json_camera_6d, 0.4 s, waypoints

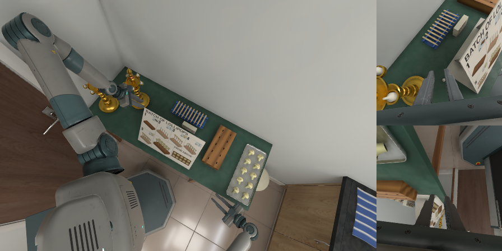R 168 449 1074, -61 -39 69, -73 62 -29, 26. L -295 -136 1088, 41 20 89, 22 92 -31, 26. Base. Camera 1227, 9 -34 -94
{"right": {"position": [0.168, 0.449, 1.074], "rotation": [0.318, 0.681, 0.659, -0.729, 0.620, -0.289], "gripper": 0.026}, "left": {"position": [-0.295, -0.136, 1.088], "rotation": [0.886, -0.321, -0.335, 0.216, 0.925, -0.313], "gripper": 0.026}, "base": [0.000, 0.000, 0.000]}

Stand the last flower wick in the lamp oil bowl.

{"right": {"position": [0.167, 0.449, 1.073], "rotation": [0.318, 0.681, 0.660, -0.729, 0.620, -0.289], "gripper": 0.026}, "left": {"position": [-0.305, -0.067, 1.259], "rotation": [0.884, -0.329, -0.332, 0.225, 0.922, -0.314], "gripper": 0.026}, "base": [0.000, 0.000, 0.000]}
